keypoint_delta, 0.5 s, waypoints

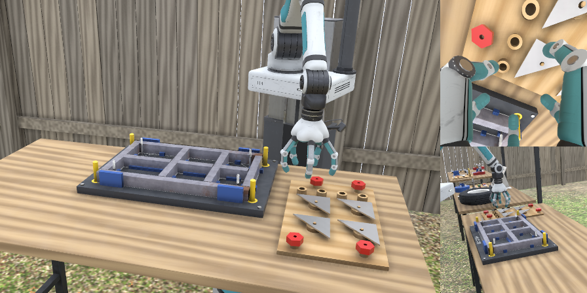R 265 505 1182, -1 100 1, -66 0 -75, 91, tips 0 -47 147, 70 -23 147, 31 42 147, -36 49 147, -45 -14 147. Base. Camera 597, 1 35 94, 100 -2 0

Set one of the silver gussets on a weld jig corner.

R625512439521501466481501529i500500500m500500500r500500500l500500500 B500500500
